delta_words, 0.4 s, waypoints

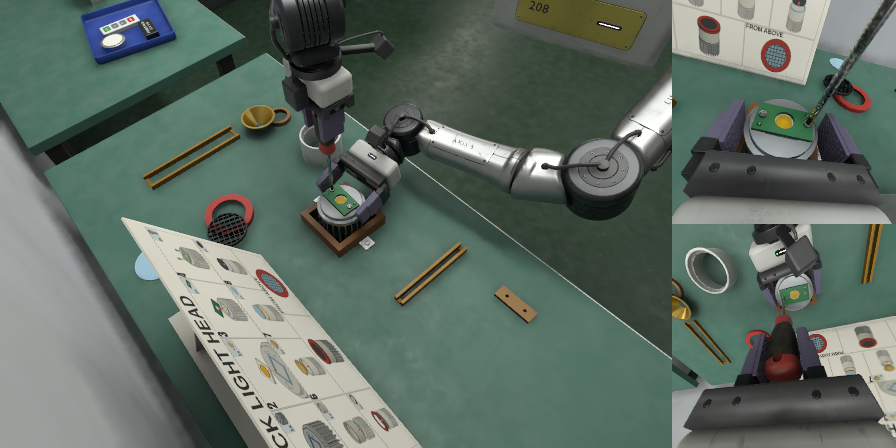R -52 478 519, 1 100 1, 58 0 -81, 32. L -32 648 504, -69 26 -68, -70 0 71, 87. Base. Camera 1537, -6 82 57, 100 7 0

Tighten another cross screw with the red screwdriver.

R down 4 cw 52 close 32 L tipaway 0 close 10 B500500500
